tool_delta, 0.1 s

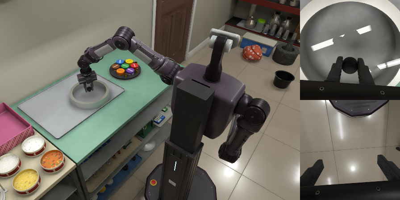R 562 1119 1050, 0 100 0, -80 0 61, 110. L -363 979 1176, -1 100 0, 89 1 46, 29. Base. Camera 1851, 2 67 74, 100 -3 0

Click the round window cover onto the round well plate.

R500500500 L502503482500500500490 B500500500
